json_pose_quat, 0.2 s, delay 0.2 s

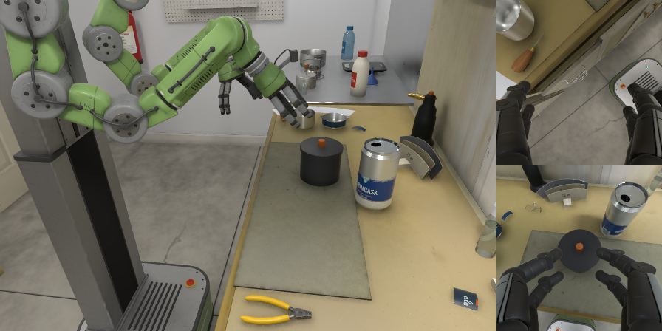R 587 -13 194, 63 10 -77, 15 -99 0, 45, tips 18 -30 147, 18 30 147, -18 31 147, -18 -31 146. L 369 337 87, 31 -12 -94, -67 -73 -12, 126, tips 18 74 147, 18 -74 147, -18 -74 147, -18 74 147. Base. Camera 608 -850 531, -16 85 -50, 99 16 -4
{"right": {"position": [0.587, -0.013, 0.194], "rotation": [0.027, -0.938, -0.072, -0.339], "gripper": 0.045, "thumb": [0.018, -0.030, 0.147], "index": [0.018, 0.030, 0.147], "middle": [-0.018, 0.031, 0.147], "ring": [-0.018, -0.031, 0.146]}, "left": {"position": [0.369, 0.337, 0.087], "rotation": [0.001, -0.916, 0.364, -0.168], "gripper": 0.126, "thumb": [0.018, 0.074, 0.147], "index": [0.018, -0.074, 0.147], "middle": [-0.018, -0.074, 0.147], "ring": [-0.018, 0.074, 0.147]}, "base": [0.000, 0.000, 0.000]}

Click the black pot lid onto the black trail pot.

{"done": true}
